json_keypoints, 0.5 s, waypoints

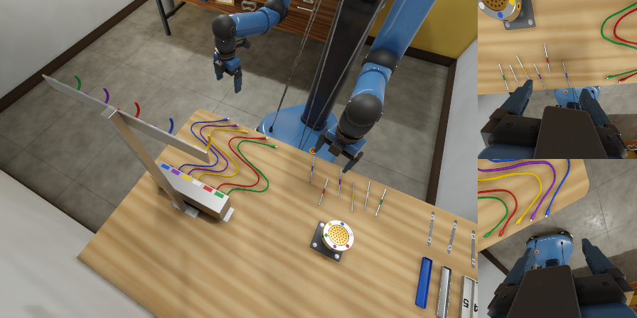R 488 -169 170, 0 0 -100, 0 -100 0, 94. L 511 323 190, 0 0 -100, 0 -100 0, 94. Base. Camera 956 378 831, -33 -36 -87, -70 71 -3
{"right": {"points": [487.8, -169.3, 289.8, 488.1, -112.2, 169.9, 488.1, -226.2, 169.8]}, "left": {"points": [511.1, 322.4, 310.3, 511.3, 265.6, 190.2, 511.3, 379.6, 190.3]}, "base": [0.0, 0.0, 0.000]}

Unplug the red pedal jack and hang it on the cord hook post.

{"right": {"points": [489.8, -168.6, 288.6, 490.0, -111.6, 168.6, 490.0, -225.6, 168.6]}, "left": {"points": [513.0, 323.1, 308.6, 513.3, 266.2, 188.5, 513.3, 380.2, 188.6]}, "base": [52.8, 8.3, 0.062]}
